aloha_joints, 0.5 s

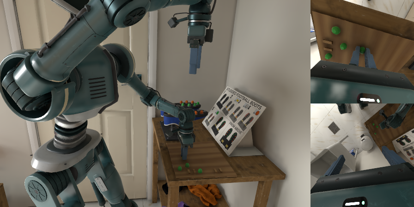R joints 129 2 -97 71 128 -97 69, 413 52 487, 0 0 -100, 0 100 0, 110. L joints 19 46 -40 108 47 -91 64, 375 258 30, 0 -1 -100, -39 92 -1, 16. Torso joints 438. Base. Camera 475 -613 583, -26 91 -32, 96 28 2
[0.327, 0.802, -0.701, 1.888, 0.816, -1.587, 1.108, 0.15, 2.246, 0.032, -1.699, 1.244, 2.242, -1.696, 1.210, 1.00, 0.438, 0.000, 0.000, 0.000]

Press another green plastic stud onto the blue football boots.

[0.369, 0.981, -0.547, 1.935, 1.025, -1.662, 1.006, 0.00, 2.246, 0.033, -1.699, 1.244, 2.242, -1.696, 1.210, 1.00, 0.438, 0.000, 0.000, 0.000]
